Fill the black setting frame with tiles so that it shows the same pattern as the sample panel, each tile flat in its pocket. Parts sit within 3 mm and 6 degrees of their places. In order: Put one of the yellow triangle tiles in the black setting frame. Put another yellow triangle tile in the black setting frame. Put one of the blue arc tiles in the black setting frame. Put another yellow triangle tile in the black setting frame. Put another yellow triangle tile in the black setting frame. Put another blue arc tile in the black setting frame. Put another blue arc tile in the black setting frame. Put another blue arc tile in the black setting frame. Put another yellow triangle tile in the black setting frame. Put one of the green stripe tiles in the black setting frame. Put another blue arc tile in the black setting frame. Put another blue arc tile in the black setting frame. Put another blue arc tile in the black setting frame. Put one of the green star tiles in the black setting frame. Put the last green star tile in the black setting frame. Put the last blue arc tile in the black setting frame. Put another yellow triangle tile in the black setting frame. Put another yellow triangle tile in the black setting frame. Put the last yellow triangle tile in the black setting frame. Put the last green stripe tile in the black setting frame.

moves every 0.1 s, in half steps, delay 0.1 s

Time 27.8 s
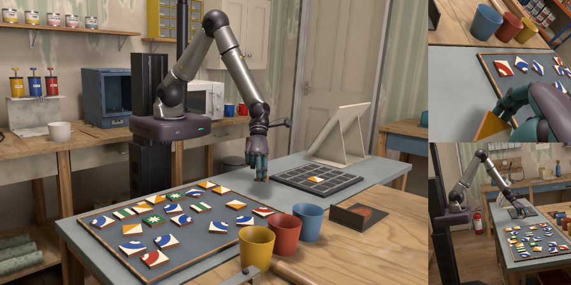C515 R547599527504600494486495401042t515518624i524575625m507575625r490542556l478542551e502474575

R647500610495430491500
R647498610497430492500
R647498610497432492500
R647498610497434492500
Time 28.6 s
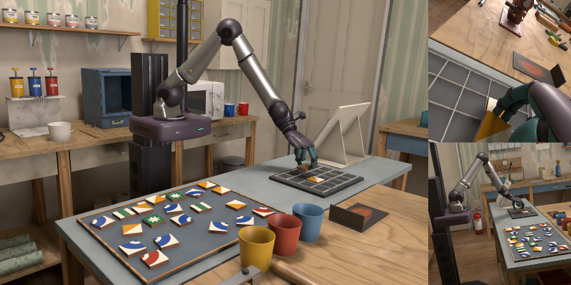C515 R594600561515599498553490416042t515518624i524575625m507575625r490542556l478542551e515480585

R588516566501474496500
R551514539e528532500
hold
hold
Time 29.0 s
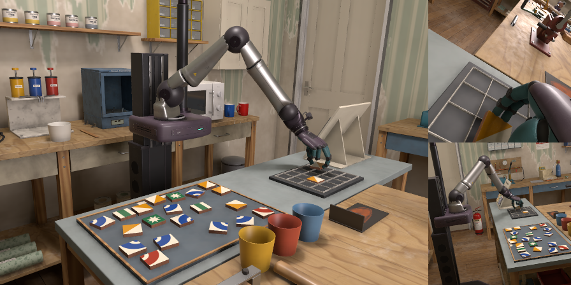C515 R608602571517599501564490424042t515518624i524575625m507575625r490542556l478542551e522486587

hold
R498498500500500498500
hold
hold
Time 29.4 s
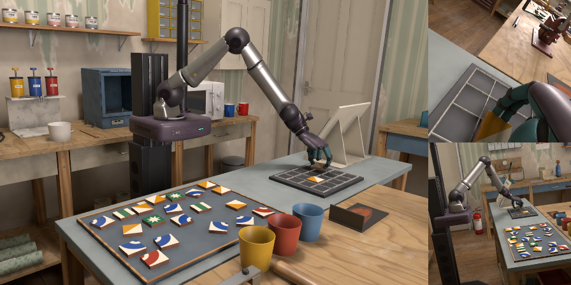C515 R609602572517599501564489424042t515518624i524575625m507575625r490542556l478542551e522487586

hold
R496506501498500498500
R496514501496498498500
R496518501
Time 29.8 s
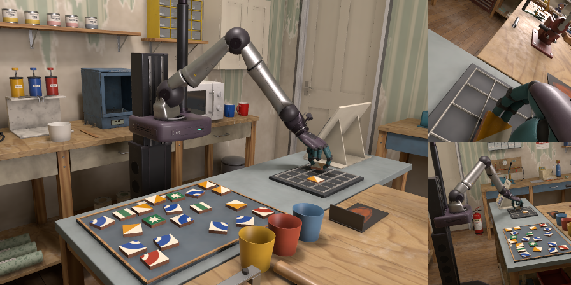C515 R609603572518598501564489424042t515518624i524575625m507575625r490542556l478542551e522487586

R496516501
R494510501
R492506501
R496504499498500512500
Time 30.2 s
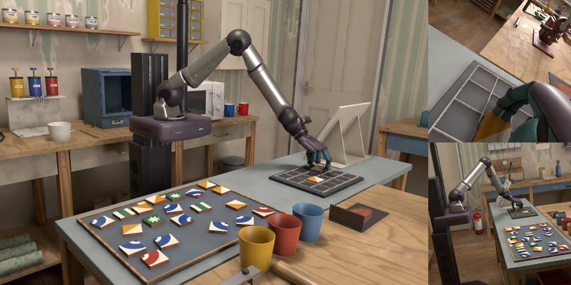C515 R608606572518598500565488425042t515518624i524575625m507575625r490542556l478542551e524489587

R500504500497500524500t501509499i500496500m500495499r500501499
R504502502497500524500t500503500i500499500m500498500r500501500
Rt500499500i500501500m500501500r500499500
Rt500497500i500503500m500503500r500499500
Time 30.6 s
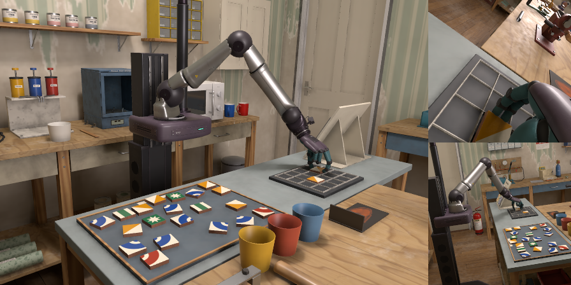C515 R608607572509600498566493425044t515517624i524576625m507576626r490543556l478542551e525490587

Rt500495500i500505500m500505500
Rt500495500i500505500m500505500r500499504l500498504
Rt500497500l500499503
Rr500499507l501498505
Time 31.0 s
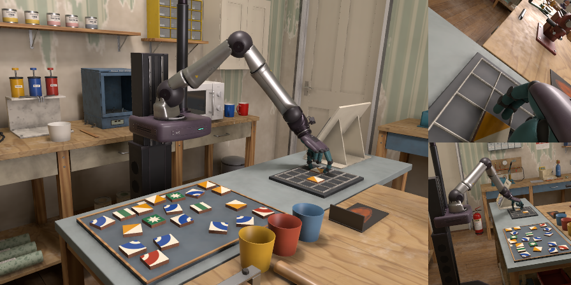C515 R608606572507600498566494425054t515512624i524581625m507581626r490541558l478541553e525491587

Rl501499503
Rr500500504
Rr500500502l500500502
Rr500500502
Rl500500502
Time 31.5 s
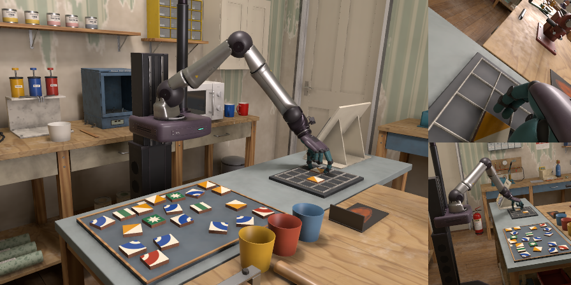C515 R608607572507600498566494425055t515511624i524582625m507582626r490540565l479539557e525491587

Rl500500502
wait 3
R496498499
hold
hold
R496480499
R491466495
R463454471
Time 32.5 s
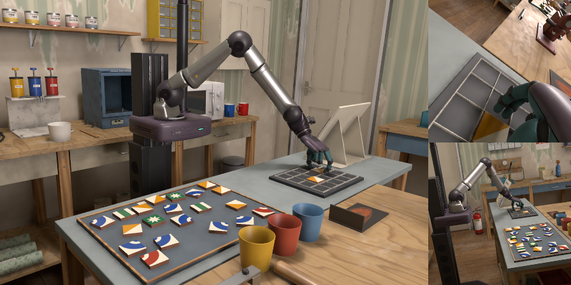C515 R608606572507600498566494425055t515511624i524582625m507582626r490540566l478539559e525490587

R432456445
R400468417
R378482400502502502500
R365492392
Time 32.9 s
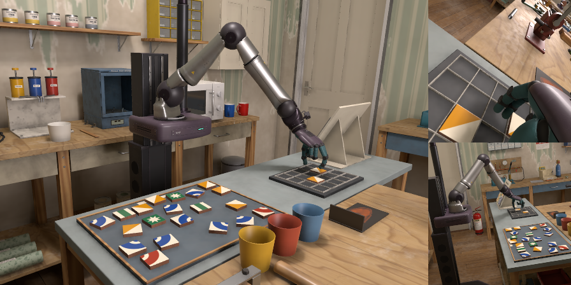C515 R598599563507600498566494425055t515511624i524582625m507582626r490540566l478539559e518483585

R361496389
R359498387
R359500387502502502500
R357500387
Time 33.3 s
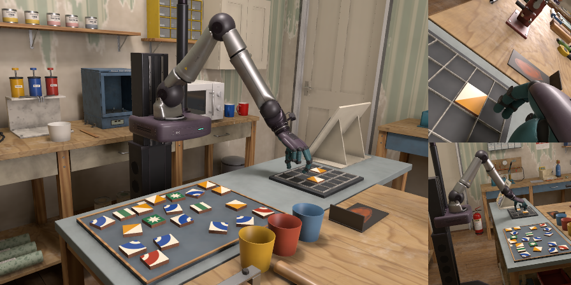C515 R578599545506600498565495425055t515511624i524582625m507582626r490540566l478539559e508476580

R359500387501502504500
R357498387
R359498387
R359498387500502502500
